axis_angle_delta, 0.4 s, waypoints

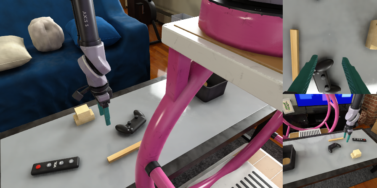R 352 -509 114, 0 0 -100, 1 -100 0, 55. Camera 495 37 662, -39 -68 -62, -86 51 -1

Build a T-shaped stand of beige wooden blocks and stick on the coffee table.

position: -4.2 10.3 -2.0; rotation: 0.95 -0.28 -0.16 0.2
